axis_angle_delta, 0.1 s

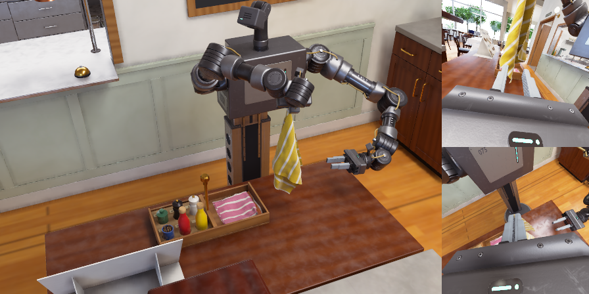R 476 -70 465, -73 22 -64, 29 96 0, 2. L 501 115 172, -11 -99 12, -99 11 0, 31. Base. Camera 1733 -713 1272, -78 24 -57, 32 95 -4

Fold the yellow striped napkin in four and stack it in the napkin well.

right position: 0.0 -0.1 0.0; rotation: 0.01 0.01 1.00 0.9; gripper: 0.3
left position: 0.0 0.0 0.0
base: 0.0 0.0 0.0
